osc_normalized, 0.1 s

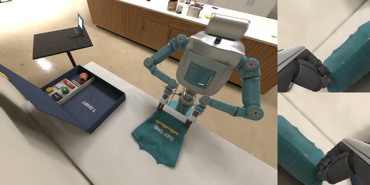R 496 -107 116, 31 0 -95, 95 0 31, 0, tips 12 37 125, 21 50 125, 4 52 126. L 495 111 116, 31 0 -95, -95 0 -31, 0, tips 15 -35 125, 22 -49 125, 3 -49 127. Base. Camera 1019 65 980, -50 -37 -78, -61 79 1

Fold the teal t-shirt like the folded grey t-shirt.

[-0.067, 0.003, -0.057, 0.011, 0.031, -0.001, 1.00, 0.000, 0.000, 0.000, 0.000, 0.000, 0.000, 0.000, 0.000, 0.000, -0.062, 0.001, -0.058, -0.005, 0.023, 0.001, 1.00, 0.000, 0.000, 0.000, 0.000, 0.000, 0.000, 0.000, 0.000, 0.000, 0.000, 0.000, 0.000]
